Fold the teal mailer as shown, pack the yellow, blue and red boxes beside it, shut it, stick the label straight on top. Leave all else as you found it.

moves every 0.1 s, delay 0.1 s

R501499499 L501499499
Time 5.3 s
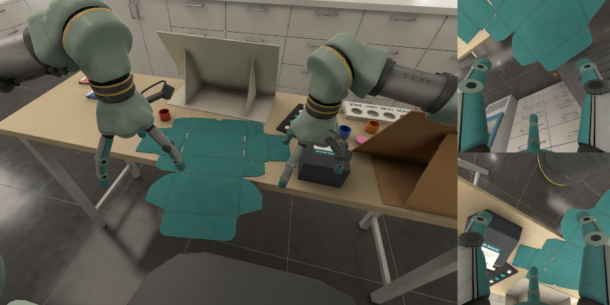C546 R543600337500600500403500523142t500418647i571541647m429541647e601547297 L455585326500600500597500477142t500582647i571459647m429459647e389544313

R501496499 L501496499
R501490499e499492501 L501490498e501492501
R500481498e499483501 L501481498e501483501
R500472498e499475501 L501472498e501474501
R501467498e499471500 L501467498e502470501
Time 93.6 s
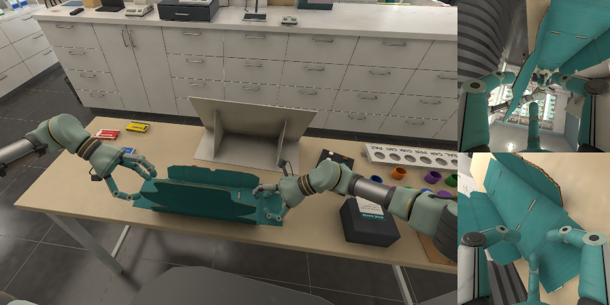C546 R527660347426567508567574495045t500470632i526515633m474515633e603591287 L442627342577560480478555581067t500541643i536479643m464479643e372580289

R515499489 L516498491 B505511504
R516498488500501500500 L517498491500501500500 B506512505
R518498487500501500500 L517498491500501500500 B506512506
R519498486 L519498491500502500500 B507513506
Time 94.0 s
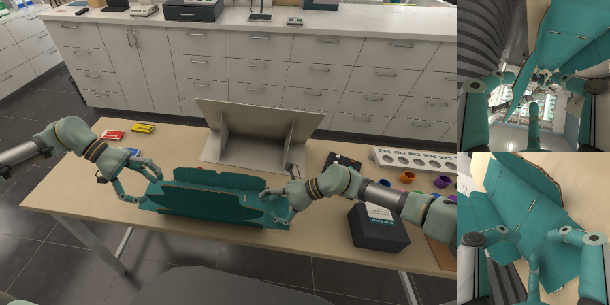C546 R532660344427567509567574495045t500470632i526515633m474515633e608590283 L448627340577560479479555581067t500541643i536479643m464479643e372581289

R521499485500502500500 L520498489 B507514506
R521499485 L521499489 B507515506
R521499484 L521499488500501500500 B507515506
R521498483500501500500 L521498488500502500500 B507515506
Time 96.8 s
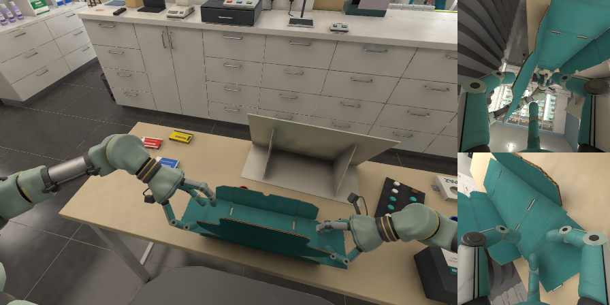C546 R568660318428567516566574488045t500470632i526515633m474515633e633585251 L483627321575560472487555583066t500541643i535480643m465480643e382591297

R497497496487516498500 L494491546508503517500t500488490i493504494m510506491
R498497496486517498500 L507504537509504519500t500492494i505497505m509505497
R498496496486518498500 L524521520510504520500m510506500
R499496496486518498500 L535533507510504520500t500498500m510506500
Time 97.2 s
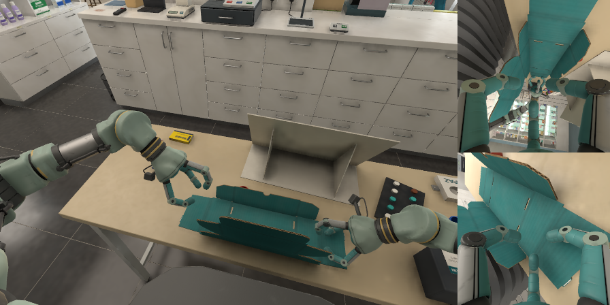C546 R567660317433572518563569465045t500470632i526515633m474515633e635581251 L482627336560576476480544588043t500528633i530482638m478487633e392587309

R499495496486518498500 L542540494510503519500t500496500m505503500
R499495496486517498500 L545543489510503518500t500494500m504502500
R498495497486517498500 L545544486509503517500t500491500m502501500
R498495498486517498500 L545544486509503517500t500500499i496502499m503502498
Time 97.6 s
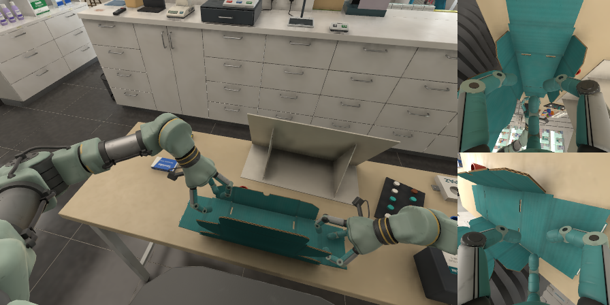C546 R567659316439576520554559440045t500470632i526515633m474515633e635577253 L496642335540590483476528593036t500523633i533481640m485491633e410592319

R498494499486517498500 L544544489509503517500t500497496i487508494m509505493
R498494498486518497500 L541540493509503517500t500498500i494504492m501500500
R498494498486518497500 L528527497507502512500t500499501i494504494m498499502
R497494498486518498500e496489514 Lt500499502i495503497
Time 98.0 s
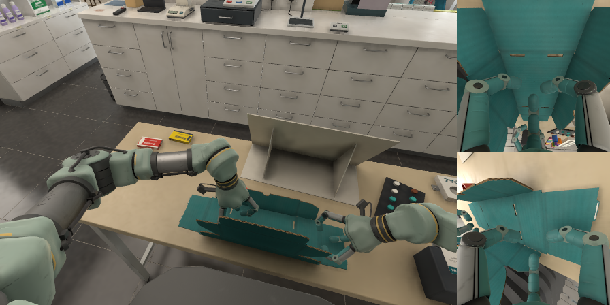C546 R567658315445581519541546421045t500470632i526515633m474515633e635573255 L511658332520598492476513596023t500519631i524486634m490494630e432595324

R497494499486517498500 L501502499502500502500t500498500i489506499
R496494498486517498500 L498500499t500497501
R497495498486517497500 L498509499t500495497i494503496m506504496
R498495498486517498500 L499519499t500498500i498501500m499500500
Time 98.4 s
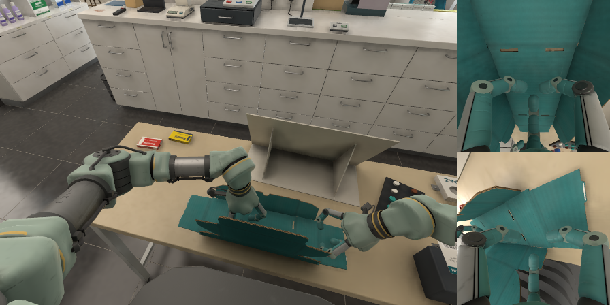C546 R566656315451586515523530407045t500470632i526515633m474515633e634570259 L513660332516599494476510596016t500517633i515491632m487493632e434596324

R498496498486517498500 L499522498t500497498i495503497m504502497
R498496498486518498500 L499519499t500494496i490506494m508504494
R498496497486518497500 L499514499t500501501i500500502m498498502
R497496496486517497500 L499512499m495497504
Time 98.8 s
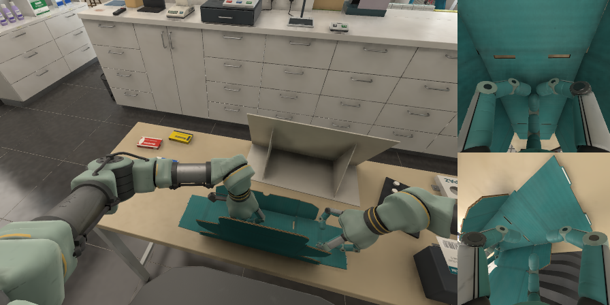C546 R566655314456589510502513401045t500470632i526515633m474515633e632568262 L513668332516599494476510596003t500511629i508495628m493496628e435600322

R497497495486517498500 Li505497504
R497498496486517498500 L499507498t500506506i506497505
R498499496486517498500 L499507498499500500500t500507506i507496505m497499501
R497499496486517498500 Lt500508507i508495506m497498502
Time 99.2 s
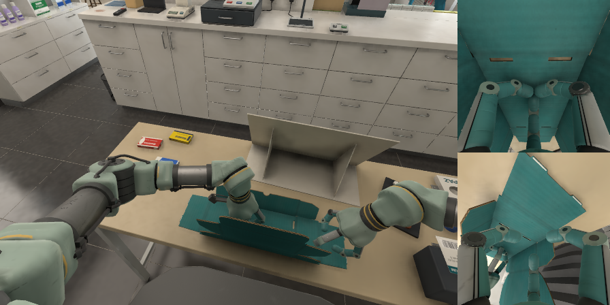C546 R566655313460591504481495402045t500470632i526515633m474515633e631567266 L513668333516599495476509597006t500511628i509495628m489493631e435600323

R497500494486517498500 Lt500509508i509495507
R497501493486517498500 Lt500510509i510494508
R496502491486517497500 Lt500511509i511494508m497499502
R496502491486517497500 Lt500512510i511493509
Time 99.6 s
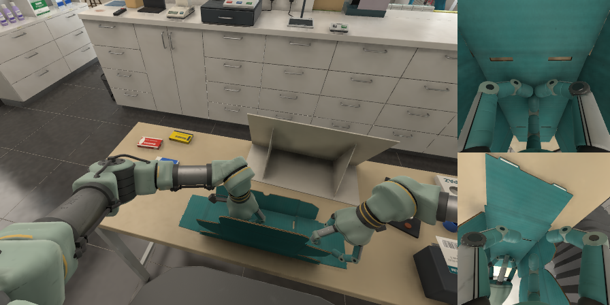C546 R565655311462592496460480410045t500470632i526515633m474515633e629568268 L513668333516599494475510596009t500511629i509495629m487492632e435600323

R496503490486517498500 Lt500513510i512493509
R496504489486518498500 Lt500514510i512492509
R495506487487517498500 Li513492509m501500500
R495507486486517498500 Lt500515509m502500499
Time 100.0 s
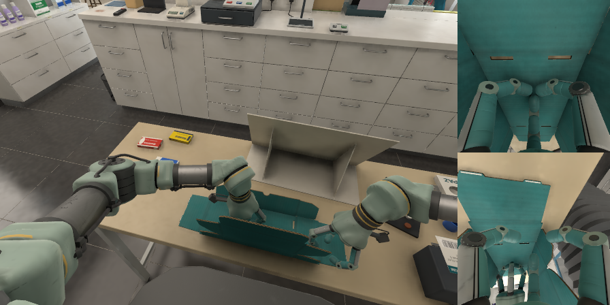C546 R564657307463592488441467426045t500470632i526515633m474515633e628569270 L513668333516599495475509596012t500512631i511494631m485492633e435600323

R495508484486517498500e497505503 Lt500515509i513491508
R494508485487517498500 Lt500515510i513491509
R487505492491511498500 Lt500515510i513491509
R479502501 Li513491509
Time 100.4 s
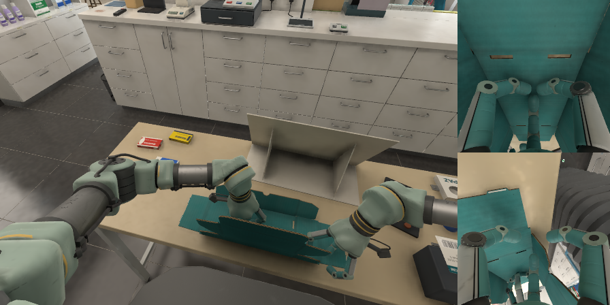C546 R562660302462590481427458446045t500470632i526515633m474515633e627571271 L513668333516599495476509597013t500514632i513494632m487492633e435600323

R474499508 Lt500515509
R474499509500500500500 Lt500515509i513490508
R481499505
R490499502 Lt500515509
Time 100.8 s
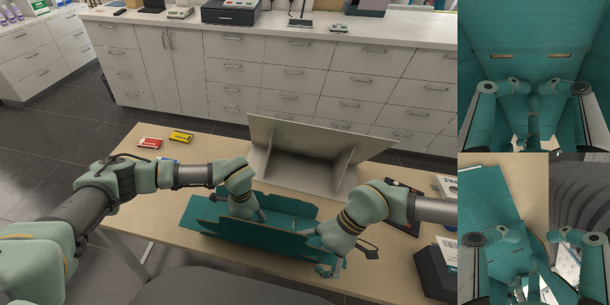C546 R554660304462590480426457449045t500470632i526515633m474515633e622573277 L514667333516599495476509597014t500515632i513493632m487492633e436600323

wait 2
Lt500515509
Lt500515509
hold
R499499501
R498500502 Li511491508
